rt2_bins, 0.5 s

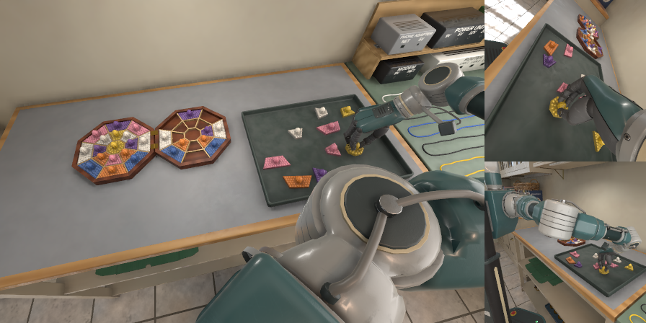R 122 -562 842, 1 -1 -100, 73 68 0, 8, tips 15 33 124, 25 57 126, 6 56 125, -9 40 61, -21 40 55. Base. Head -46 57. Camera 97 -56 1345, 38 -39 -84, -72 -69 0

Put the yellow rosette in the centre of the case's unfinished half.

0 128 127 148 128 128 128 255 129 129 128 127 127 128 128 128 128 128 129 125 127 129 126 128 128 128 128 128
